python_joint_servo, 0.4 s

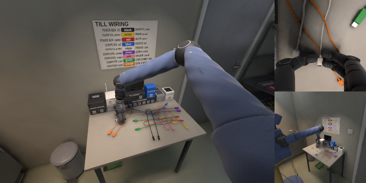R joints 103 22 -125 92 -54 16 -33, 814 -77 807, -4 12 -99, -97 -23 1, 10, tips 0 -19 159, 15 10 160, -15 16 160. Torso joints 663. Base. Head -17 32. Camera 144 -31 1500, 81 -25 -54, -29 -96 0
arm.servo_j([1.805, 0.392, -2.189, 1.604, -0.935, 0.273, -0.581])
arm.gripper.move(0.010)
arm.move_thumb(0.000, -0.019, 0.159)
arm.move_index(0.015, 0.010, 0.160)
arm.move_middle(-0.015, 0.016, 0.160)
torso.move(0.663)
base.move(0.000, 0.000, 0.000)
head.move(-0.296, 0.561)

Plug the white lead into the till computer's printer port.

arm.servo_j([1.805, 0.392, -2.189, 1.604, -0.935, 0.273, -0.580])
arm.gripper.move(0.000)
arm.move_thumb(0.000, -0.013, 0.157)
arm.move_index(0.015, 0.008, 0.159)
arm.move_middle(-0.015, 0.013, 0.158)
